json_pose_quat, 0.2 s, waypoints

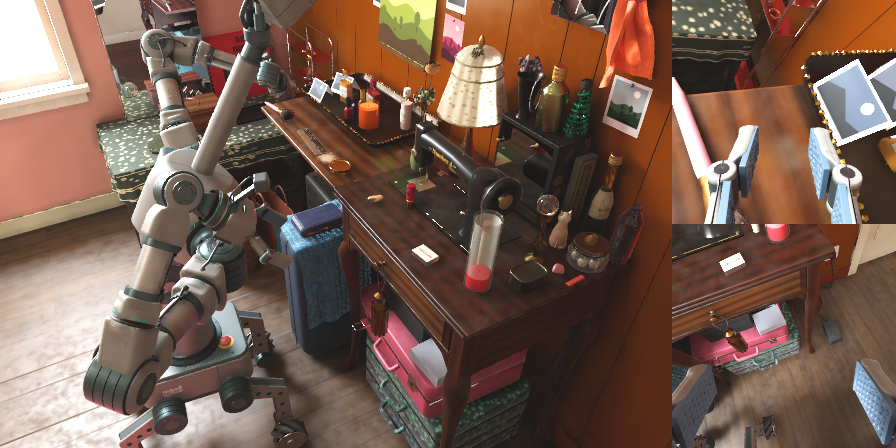R 239 -387 988, 75 -10 -66, -21 -97 -9, 96. L 514 545 846, 46 66 -60, 88 -24 40, 38. Base. Camera 72 -1133 1619, 26 74 -62, 93 -35 -3
{"right": {"position": [0.239, -0.387, 0.988], "rotation": [0.004, 0.903, -0.113, 0.415], "gripper": 0.096}, "left": {"position": [0.514, 0.545, 0.846], "rotation": [0.096, -0.656, -0.609, -0.436], "gripper": 0.038}, "base": [0.000, 0.000, 0.000]}

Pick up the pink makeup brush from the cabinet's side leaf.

{"right": {"rotation": [0.003, 0.903, -0.114, 0.415]}, "left": {"position": [0.498, 0.556, 0.840], "rotation": [0.151, -0.640, -0.649, -0.384]}}
